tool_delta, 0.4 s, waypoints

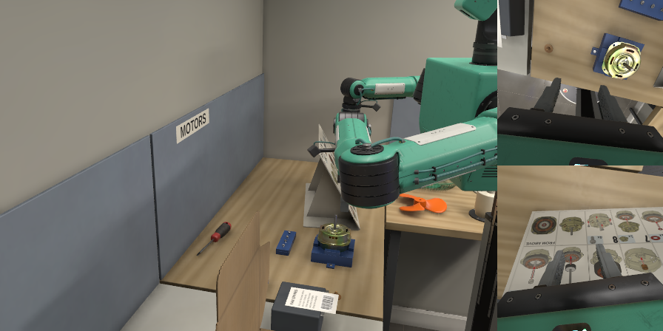R 381 492 1701, 0 100 -1, 1 -1 -100, 50. L 259 497 1151, 0 100 -1, 20 1 98, 60. Base. Camera 1563, 0 32 95, 100 0 0

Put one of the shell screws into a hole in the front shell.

R500500500 L522615539500500509501 B500500500
